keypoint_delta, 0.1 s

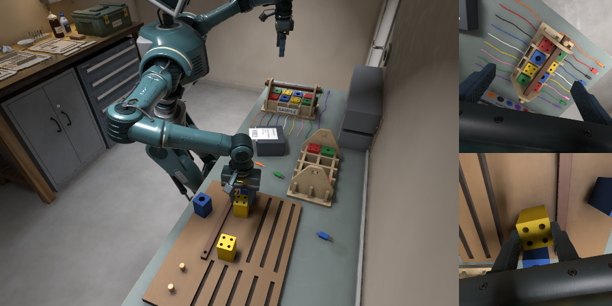R 14 672 566, 0 100 0, -98 0 20, 43. L 204 436 1201, 0 100 0, 5 0 100, 110. Base. Camera 1599, -2 65 76, 100 3 0

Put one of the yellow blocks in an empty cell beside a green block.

R502482501491500501510500498 L500500500 B500500500
